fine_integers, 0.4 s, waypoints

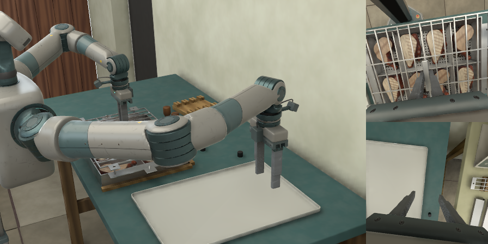R 591 -570 198, 0 0 -100, -20 -98 0, 78. L 498 173 115, 0 0 -100, 13 99 0, 17. Base. Camera -249 -1512 929, 47 78 -40, 84 -54 -5
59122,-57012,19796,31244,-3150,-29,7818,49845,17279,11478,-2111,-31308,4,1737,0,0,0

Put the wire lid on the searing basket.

59077,-56939,19845,31231,-3148,-31,7818,49845,17279,9878,-2114,-31309,0,0,1,-17,-1
